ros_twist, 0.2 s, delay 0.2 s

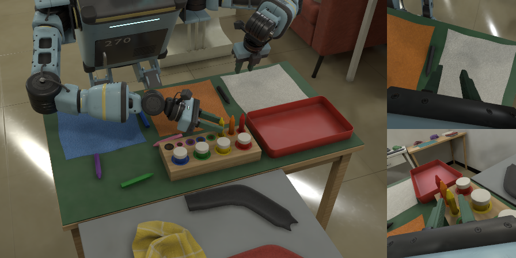R 598 136 843, 40 85 -34, 90 -43 1, 28. L 387 316 870, -34 0 -94, 0 100 -1, 37. Base. Camera 1518 -304 1731, -70 27 -67, 35 94 1

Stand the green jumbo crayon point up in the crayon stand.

right_twist: {linear: {x: -0.047, y: -0.114, z: 0.111}, angular: {x: -0.04, y: 0.02, z: 0.02}}
right_gripper: {position: 0.028}
left_twist: {linear: {x: 0.000, y: 0.000, z: 0.000}, angular: {x: 0.00, y: 0.00, z: 0.00}}
left_gripper: {position: 0.037}
cmd_vel: {linear: {x: 0.000, y: 0.000}, angular: {z: 0.00}}
